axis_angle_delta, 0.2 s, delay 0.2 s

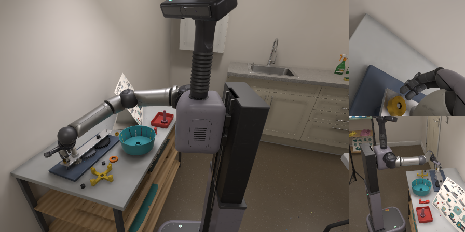R 629 -56 76, 0 0 -100, 71 -70 0, 39, tips 12 14 104, 19 65 106, 5 65 105, -8 34 55. Base. Camera 136 623 688, 0 -88 -47, -100 -1 3

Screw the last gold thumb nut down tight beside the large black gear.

position: -2.2 -5.0 5.7; rotation: 0.02 0.00 1.00 5.0; gripper: 4.2; thumb: 0.1 -0.2 0.0; index: 0.0 0.1 -0.1; middle: 0.0 0.2 0.0; ring: 0.0 0.0 0.0
base: 0.0 0.0 0.0
